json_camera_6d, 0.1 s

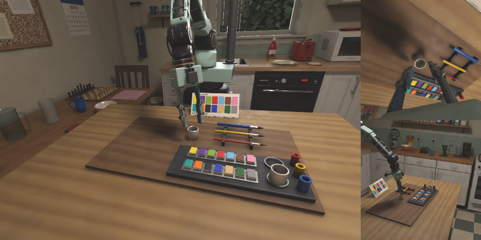R 43 -1 655, 16 96 23, 89 -24 38, 50. Base. Camera 383, -4 -89 -45
{"arm": {"position": [0.043, -0.001, 0.655], "rotation": [-0.419, -0.147, 0.896, 0.894, -0.240, 0.378], "gripper": 0.050}, "base": [0.000, 0.000, 0.000]}

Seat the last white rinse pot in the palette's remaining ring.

{"arm": {"position": [0.044, 0.013, 0.661], "rotation": [-0.419, -0.148, 0.896, 0.894, -0.240, 0.378], "gripper": 0.050}, "base": [0.000, 0.000, 0.000]}
